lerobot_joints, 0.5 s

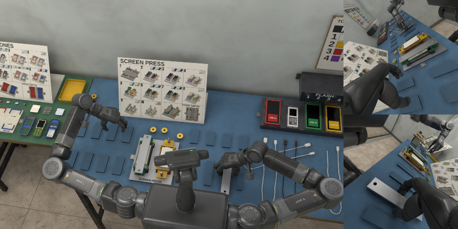R joints 92 64 -86 132 104 -56 -27, 330 -128 18, 0 2 -100, 0 100 2, 42, tips 15 18 125, 24 75 126, 6 75 125, -10 40 66, -22 40 60. L joints 85 78 -61 89 121 -91 -64, 431 401 101, 0 0 -100, -18 98 0, 60, tips 15 -9 125, 24 -84 125, 7 -84 125, -9 -40 66, -21 -39 59. Torso joints 200. Base. Camera -490 -128 1635, 55 15 -82, 18 -98 -6
{"right_j1.pos": 91.7, "right_j2.pos": 64.1, "right_j3.pos": -85.6, "right_j4.pos": 131.8, "right_j5.pos": 103.7, "right_j6.pos": -56.0, "right_j7.pos": -27.3, "right_grip.pos": 44, "right_thumb_x.pos": 15.5, "right_thumb_y.pos": 17.8, "right_thumb_z.pos": 124.6, "right_index_x.pos": 23.7, "right_index_y.pos": 74.8, "right_index_z.pos": 125.6, "right_middle_x.pos": 6.4, "right_middle_y.pos": 75.5, "right_middle_z.pos": 125.1, "right_ring_x.pos": -9.8, "right_ring_y.pos": 39.8, "right_ring_z.pos": 66.3, "right_little_x.pos": -21.5, "right_little_y.pos": 39.6, "right_little_z.pos": 59.8, "left_j1.pos": 85.3, "left_j2.pos": 77.6, "left_j3.pos": -61.4, "left_j4.pos": 89.3, "left_j5.pos": 121.3, "left_j6.pos": -90.9, "left_j7.pos": -63.8, "left_grip.pos": 62, "left_thumb_x.pos": 15.5, "left_thumb_y.pos": -9.4, "left_thumb_z.pos": 124.6, "left_index_x.pos": 23.8, "left_index_y.pos": -84.1, "left_index_z.pos": 125.4, "left_middle_x.pos": 6.8, "left_middle_y.pos": -84.1, "left_middle_z.pos": 125.3, "left_ring_x.pos": -9.5, "left_ring_y.pos": -40.0, "left_ring_z.pos": 65.7, "left_little_x.pos": -21.5, "left_little_y.pos": -39.1, "left_little_z.pos": 59.5, "t1.pos": 199.6, "forward.pos": 0.0, "left.pos": 0.0, "turn_left.pos": 0.0}

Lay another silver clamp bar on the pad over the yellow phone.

{"right_j1.pos": 91.8, "right_j2.pos": 64.1, "right_j3.pos": -85.5, "right_j4.pos": 131.8, "right_j5.pos": 103.7, "right_j6.pos": -56.0, "right_j7.pos": -27.3, "right_grip.pos": 18, "right_thumb_x.pos": 16.0, "right_thumb_y.pos": 30.0, "right_thumb_z.pos": 123.4, "right_index_x.pos": 23.0, "right_index_y.pos": 64.6, "right_index_z.pos": 124.6, "right_middle_x.pos": 6.4, "right_middle_y.pos": 67.5, "right_middle_z.pos": 124.1, "right_ring_x.pos": -9.8, "right_ring_y.pos": 40.3, "right_ring_z.pos": 63.8, "right_little_x.pos": -21.0, "right_little_y.pos": 39.6, "right_little_z.pos": 57.8, "left_j1.pos": 85.3, "left_j2.pos": 77.6, "left_j3.pos": -61.4, "left_j4.pos": 89.3, "left_j5.pos": 121.3, "left_j6.pos": -90.9, "left_j7.pos": -63.8, "left_grip.pos": 62, "left_thumb_x.pos": 15.4, "left_thumb_y.pos": -9.5, "left_thumb_z.pos": 124.6, "left_index_x.pos": 23.8, "left_index_y.pos": -84.3, "left_index_z.pos": 125.4, "left_middle_x.pos": 6.8, "left_middle_y.pos": -84.3, "left_middle_z.pos": 125.3, "left_ring_x.pos": -9.5, "left_ring_y.pos": -40.0, "left_ring_z.pos": 65.8, "left_little_x.pos": -21.3, "left_little_y.pos": -39.2, "left_little_z.pos": 59.6, "t1.pos": 199.6, "forward.pos": 0.0, "left.pos": 0.0, "turn_left.pos": 0.0}
